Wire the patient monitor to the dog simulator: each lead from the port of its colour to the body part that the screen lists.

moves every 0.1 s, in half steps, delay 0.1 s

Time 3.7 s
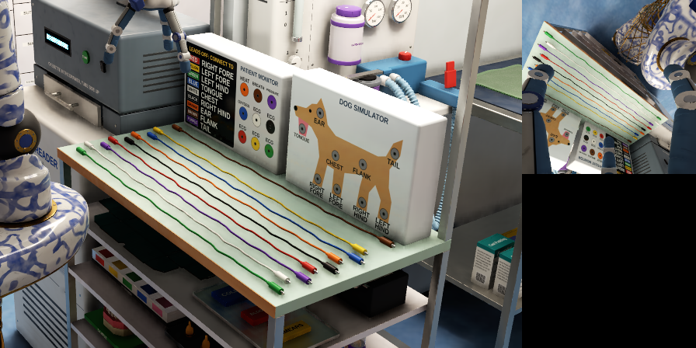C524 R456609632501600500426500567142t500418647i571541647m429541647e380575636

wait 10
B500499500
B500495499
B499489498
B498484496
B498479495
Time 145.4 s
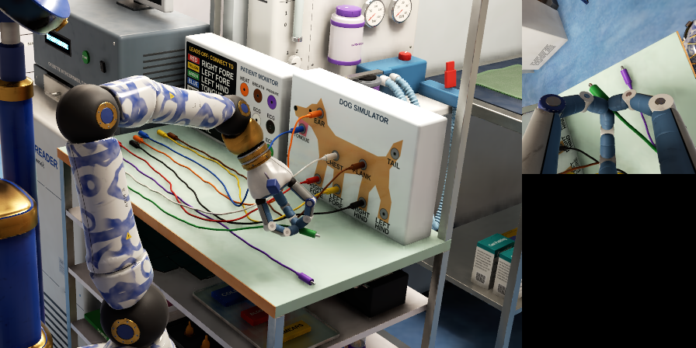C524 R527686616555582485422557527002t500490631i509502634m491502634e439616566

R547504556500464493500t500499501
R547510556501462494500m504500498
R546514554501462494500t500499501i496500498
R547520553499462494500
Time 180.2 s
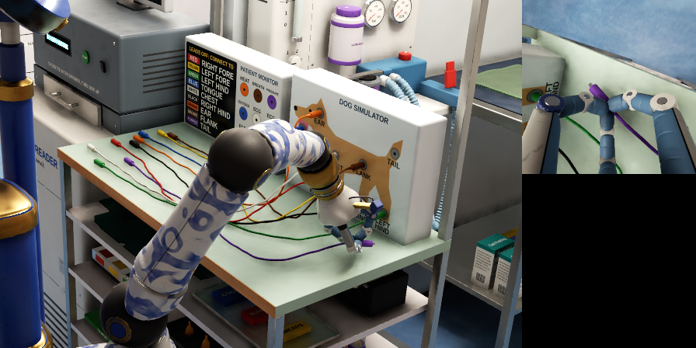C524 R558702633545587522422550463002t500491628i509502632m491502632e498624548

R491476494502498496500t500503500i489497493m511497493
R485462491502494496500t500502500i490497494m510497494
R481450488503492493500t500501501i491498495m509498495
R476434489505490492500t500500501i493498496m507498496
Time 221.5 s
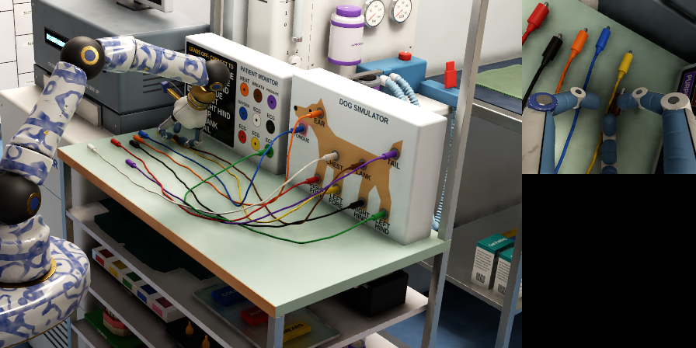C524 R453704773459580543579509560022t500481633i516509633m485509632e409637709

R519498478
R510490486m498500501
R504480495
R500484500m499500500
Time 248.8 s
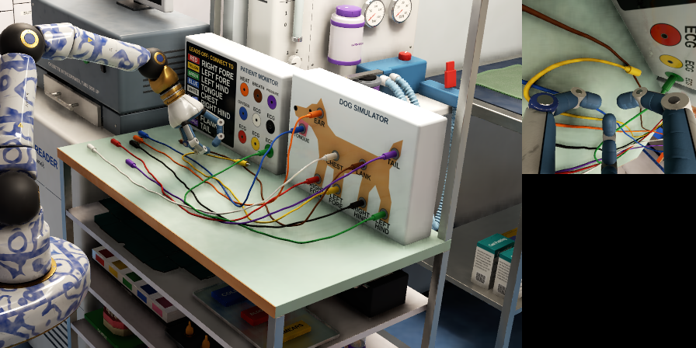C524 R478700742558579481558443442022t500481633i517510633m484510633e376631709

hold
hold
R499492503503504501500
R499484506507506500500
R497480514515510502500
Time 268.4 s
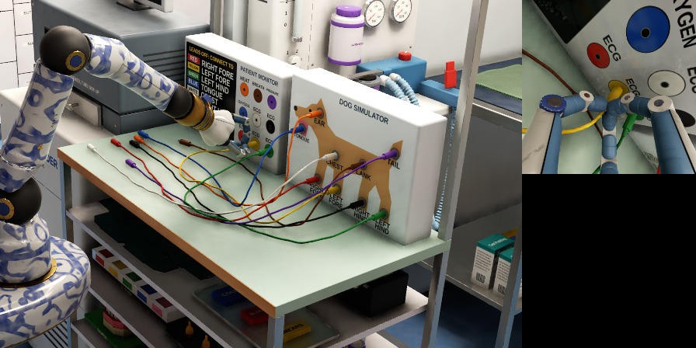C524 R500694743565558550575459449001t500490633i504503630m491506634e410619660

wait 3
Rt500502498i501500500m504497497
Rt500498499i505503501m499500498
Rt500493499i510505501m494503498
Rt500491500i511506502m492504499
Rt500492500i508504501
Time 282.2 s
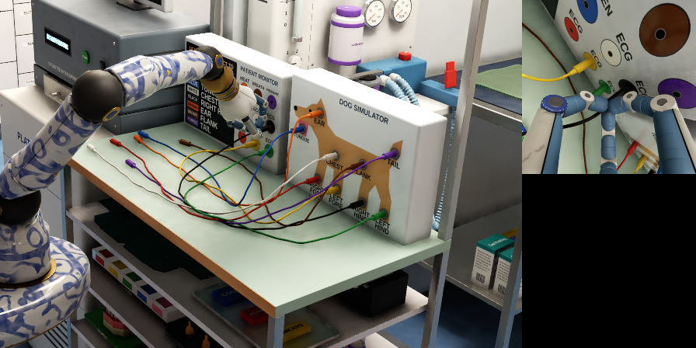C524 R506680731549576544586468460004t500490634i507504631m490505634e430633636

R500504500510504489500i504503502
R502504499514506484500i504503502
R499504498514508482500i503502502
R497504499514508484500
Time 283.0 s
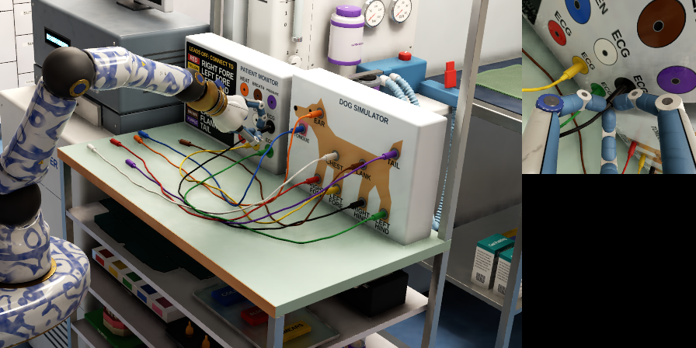C524 R507681731564558550576460449010t500487633i512507634m489506633e415623640

R500500500i498499499
Rt500505500i499499499m505498500
hold
Rt500505500m505497500
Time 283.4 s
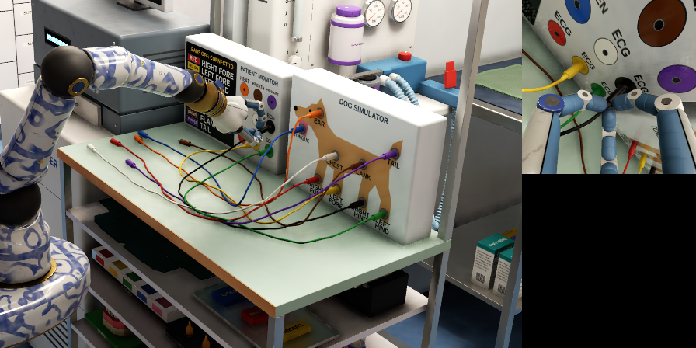C524 R507682731564558550576460449007t500489633i512507633m491505633e415623641

Rt500502498i497498498m503498498
Rt500505496i492496495m507495494
Rt500506496m508495494
Ri492496495m508495493
Rt500507495i494497497m509494493
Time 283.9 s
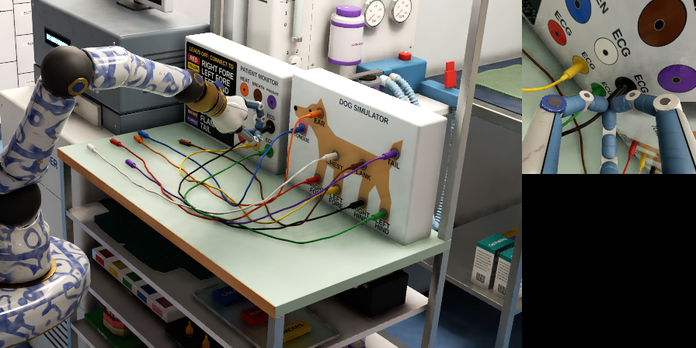C524 R507682731564558550576460449003t500490633i508504630m492505634e415623641

Rt500507495i495497497m509493492
Rt500508495m510493492
Rt500508494i494497496m511493491
Rt500509494i493496495m512492490
hold
R501498502t500510493i492496494m513491489
R504494502
R505490504501500497500t500511492i491495493m514490488
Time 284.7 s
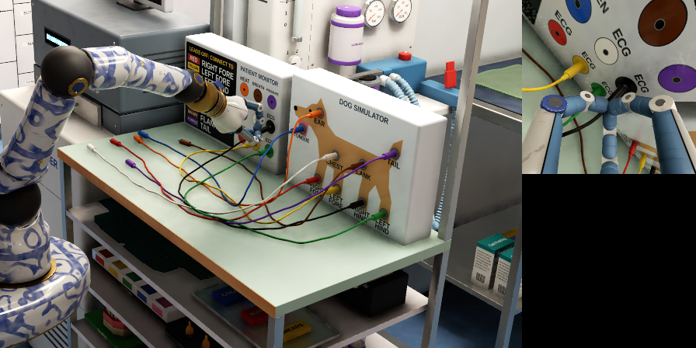C524 R507682731564558550576460449001t500491633i505503630m492506633e415623641

R505490504
R506492506
R510496508
R510500508
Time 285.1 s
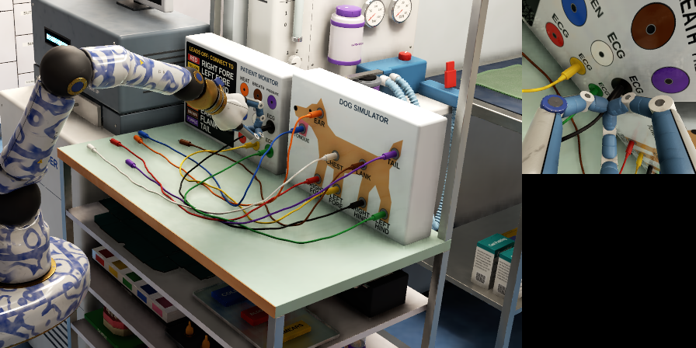C524 R507680731565557550575459449001t500491633i505503630m492505634e415623641

R510502508
hold
R510502508
hold
hold
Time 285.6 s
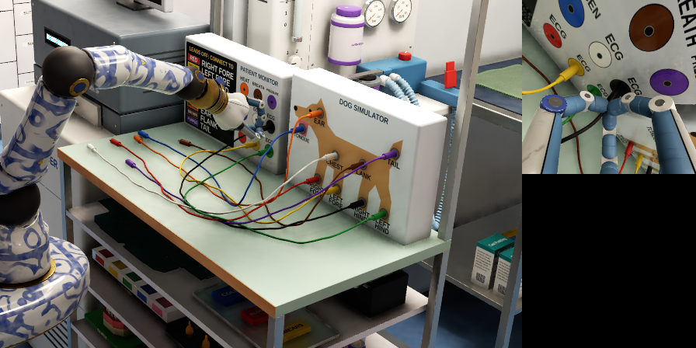C524 R508680732565557550575459449001t500491633i505503629m492505633e416623641

R514502510
R516502514e522510501
R517504515e522510501
R520504516e519508507
Re516506507
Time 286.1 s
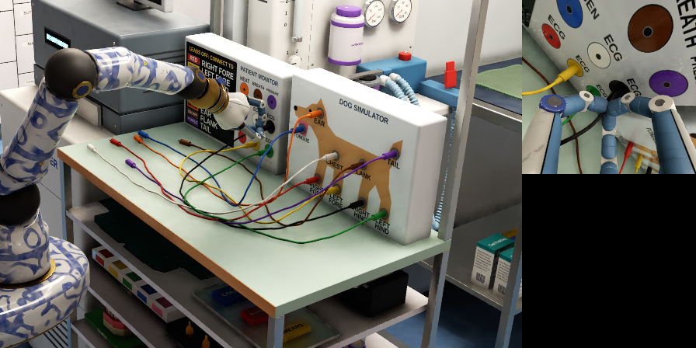C524 R508680732565557550575459449001t500490632i505503629m491505633e418624641

hold
hold
hold
R514504510t500510495i495497497m513493492
R510502508t500508496i497498499m511494494
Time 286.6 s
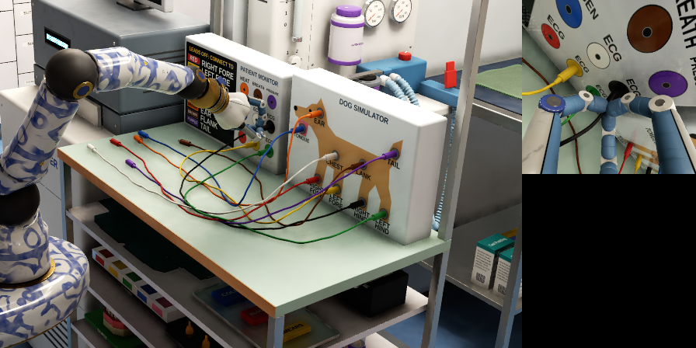C524 R508680732565557550575459449001t500490632i505502628m491505632e418624640

R504502502t500507497i498499500m509495495
R500502500i499500501m508496496
R500502500t500506498i500500501
R500502500t500505498m506496497
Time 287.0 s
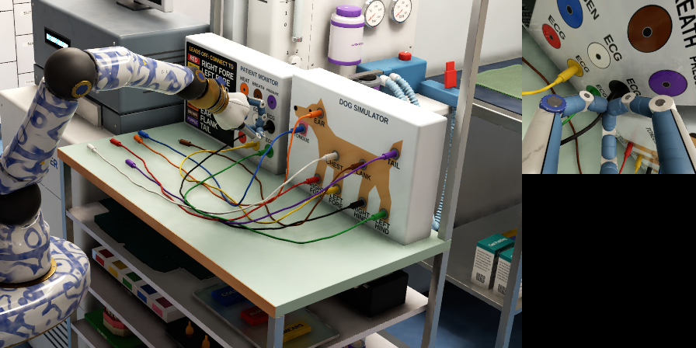C524 R508680732565557550575459449001t500490633i505503630m491505633e417623640

Rt500504498
Ri500500501m505496497
Rt500503498
Rt500500498i503501500m502498497
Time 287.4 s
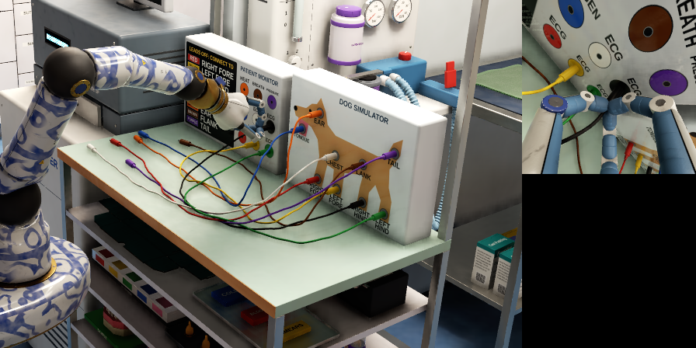C524 R508680732565557550575459449002t500491633i506504631m491506634e416623640

Rt500495499i507504501m496501498
Rt500491500i510506502m492503499
Rt500491500m492504500
Ri506503501
hold
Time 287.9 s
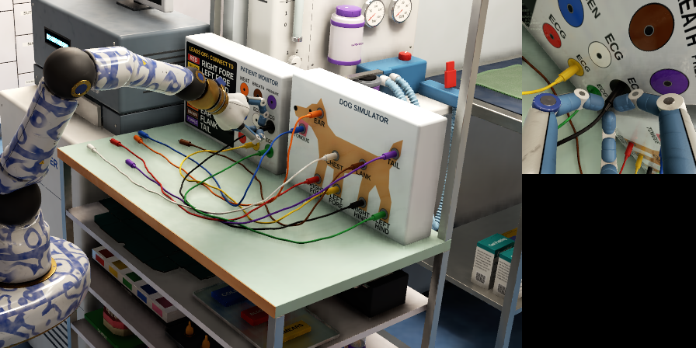C524 R508680732565557550575459449017t500483633i514508632m486508632e416623640

hold
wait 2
R500498500
R495496496t500501500
R490494492
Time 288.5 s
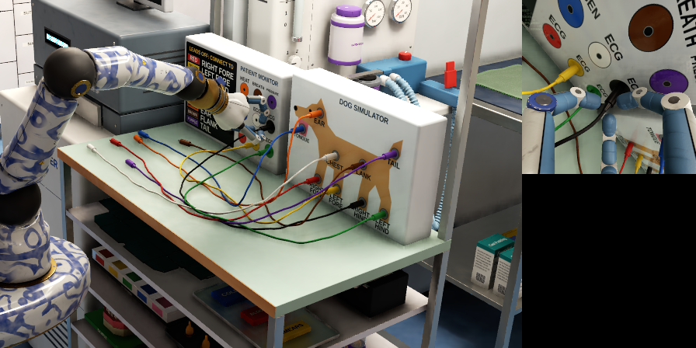C524 R508680732565557550575459449023t500480633i517509632m483510633e416623640

R484492489
R478490488498496501500
R470490486497488502500
R464492485494480501500
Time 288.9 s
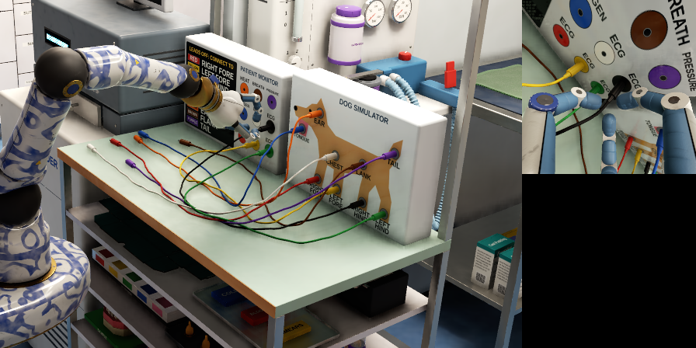C524 R503678729564558551577459451022t500481633i517509632m483510633e413623637

R457490484491470501500
R450492484491464501500
R444494486491464501500
R439496489489464502500
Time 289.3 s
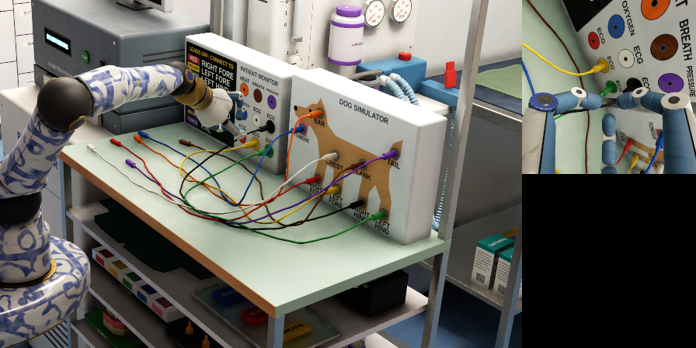C524 R493676725551562560586457472022t500481633i517509632m483510633e418632620

R436502493489462502500
R437506494489462502500
R437508497488462503500e533550474
R436510500488462503500e536546482
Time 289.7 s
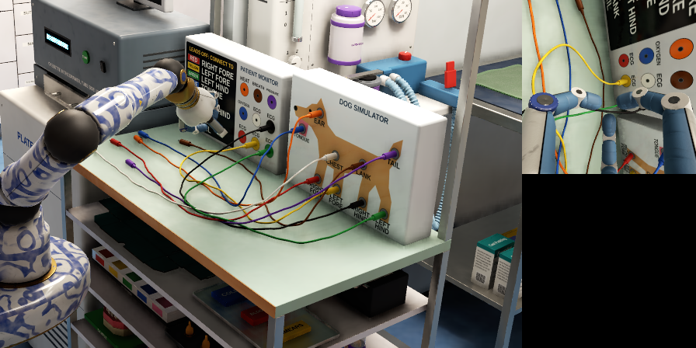C524 R479677724533567566590456500022t500481633i517509632m483510633e423643609

R437514501489464502500e532540492
R437516504489462502500
R438518506488462503500
R439520505488464503500
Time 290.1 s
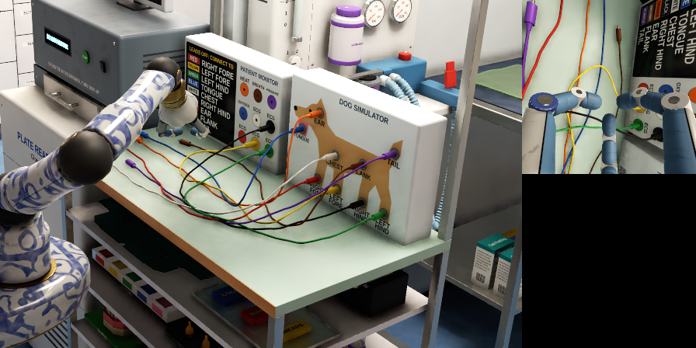C524 R464680724514573567586458528022t500481633i517509632m483510633e429652607

R440522507489464502500
R441524508489462502500
R443526510488462503500
R445530511488464503500
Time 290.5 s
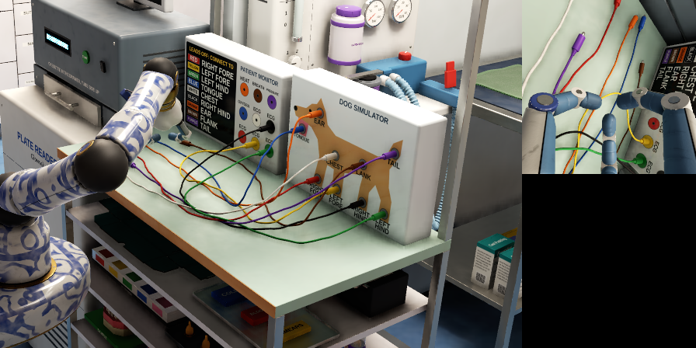C524 R450685726495579561575462555022t500481633i517509632m483510633e436656609

R450532510489464502500
R457532510488464500500e539520537
R464532511488464500500
R471532511489466502500
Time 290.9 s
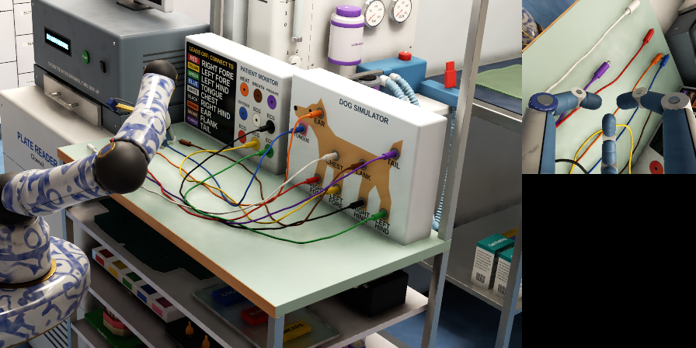C524 R439693728479584550557468576022t500481633i517509632m483510633e443660616

R479528508489470502500
R486524508491476501500
R493520507496486500500
R495514503498494501500
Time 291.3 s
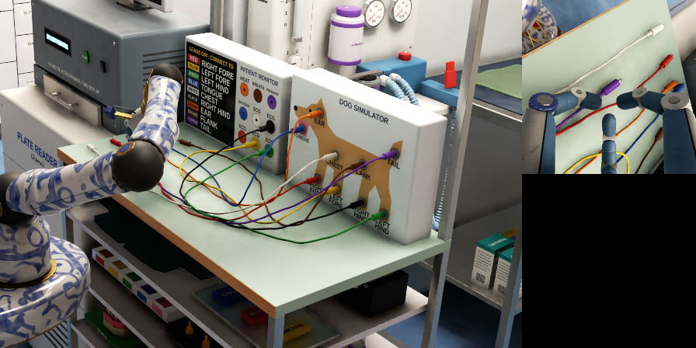C524 R435699729468586539540475588022t500481633i517509632m483510633e450662625

hold
R500502500
hold
hold
R495504508501500497500
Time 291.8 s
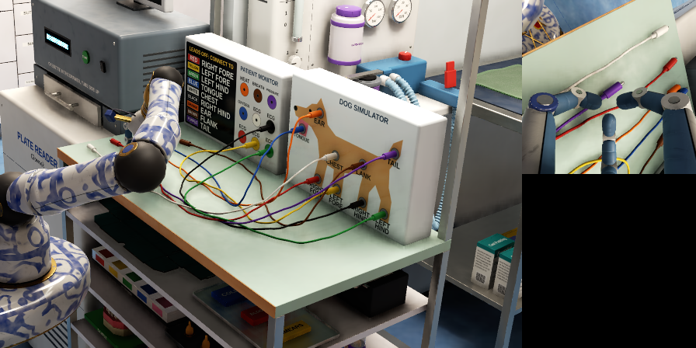C524 R434700730467586538538475589022t500481633i517509632m483510633e451663626

R490512514502498496500
R489526512502498496500
R492534510502500496500
R494532506502500496500e506514499
